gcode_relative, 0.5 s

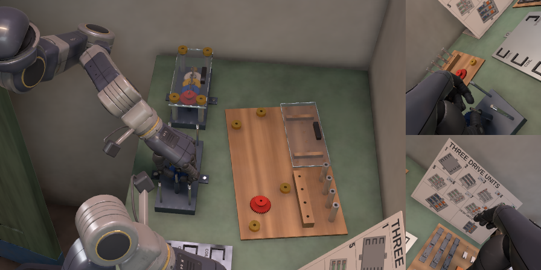R 491 -240 305, 0 0 -100, 100 0 0, 96, tips 15 -12 123, 21 106 124, 4 106 125, -13 107 122, -28 104 102. L 412 142 71, 8 -1 -100, -95 30 -8, 6, tips 18 -32 106, 18 -62 108, 7 -43 73, -10 -40 66, -22 -39 60. Base. Camera 523 -634 1166, -5 64 -77, 100 9 1

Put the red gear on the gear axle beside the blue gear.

T2 G91 G1 X0.2 Y-0.1 Z37.6 A0.0 B0.0 C0.0 S6.5
